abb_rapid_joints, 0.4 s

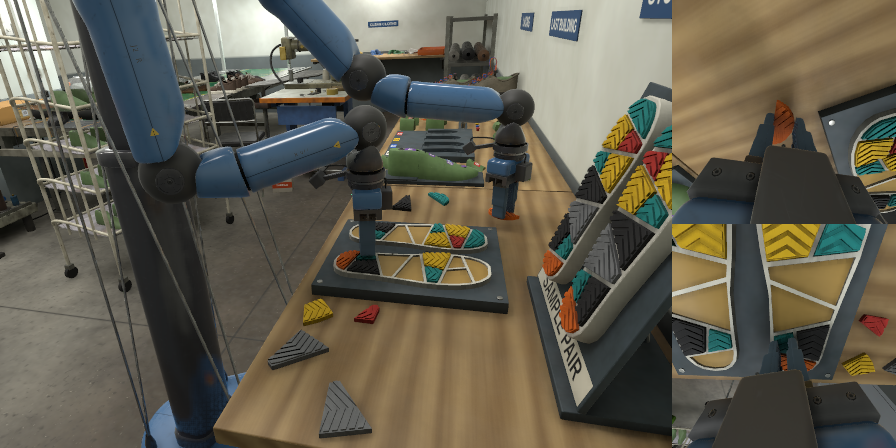R joints -30 -3 106 0 -103 15, 372 -50 46, 0 0 -100, 25 -97 0, 13. L joints -2 35 50 0 -85 -31, 633 195 34, 0 0 -100, -55 -84 -1, 28. Torso joints 791. Base. Camera 525 -781 432, -25 88 -41, 97 26 -5
T_ROB_R: MoveAbsJ [-29.6,-2.9,106.1,-0.1,-103.4,15.2], vmax, fine, tool0;
T_ROB_R: g_MoveTo 13.3;
T_ROB_L: MoveAbsJ [-2.2,35.3,49.5,-0.3,-84.7,-30.8], vmax, fine, tool0;
T_ROB_L: g_MoveTo 28.3;
Set_torso [790.9];
Set_base [0.0,0.0,0.0];

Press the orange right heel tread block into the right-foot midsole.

T_ROB_R: MoveAbsJ [-29.4,-3.4,104.2,-0.1,-101.0,15.0], vmax, fine, tool0;
T_ROB_L: MoveAbsJ [-2.3,35.2,51.6,-0.3,-86.7,-30.8], vmax, fine, tool0;
T_ROB_L: g_MoveTo 22.3;
Set_base [0.0,-0.1,0.0];
